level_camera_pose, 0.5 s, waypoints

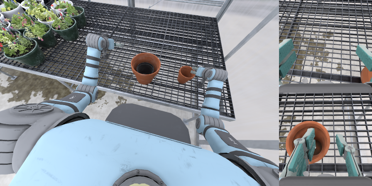R 407 527 434, 17 69 70, 97 2 -25, 45. L -179 427 579, 10 62 78, 99 2 -14, 120. Camera 681, 0 90 44, 100 0 0
R602632359517569570597502475045 L455607395510562578599502486120

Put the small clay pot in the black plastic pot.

R602632359517570570597502475045 L443606402497557582600500504119
